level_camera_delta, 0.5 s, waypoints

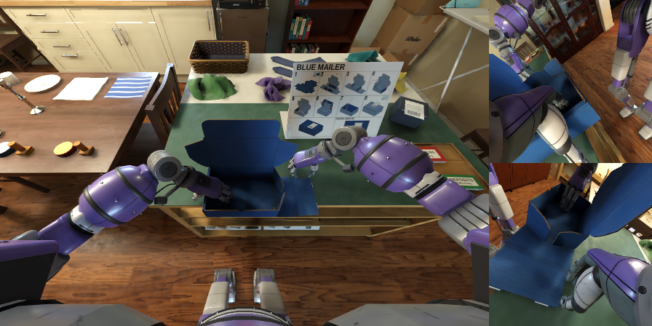R 224 558 306, 17 99 -3, -97 17 18, 30, tips 15 24 124, 21 69 125, 4 69 126, -13 70 122. L -115 555 203, -7 100 0, -100 -7 3, 96, tips 15 13 123, 21 -106 124, 4 -105 126, -12 -107 121. Base. Head 0 57. Camera 577, 0 84 54, 100 0 0

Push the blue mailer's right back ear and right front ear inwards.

R500485503500500501504t500498501i500502500m500501500r500502500 L499496504502499501500t500500500i500500500m499495500r500500500 B500500500
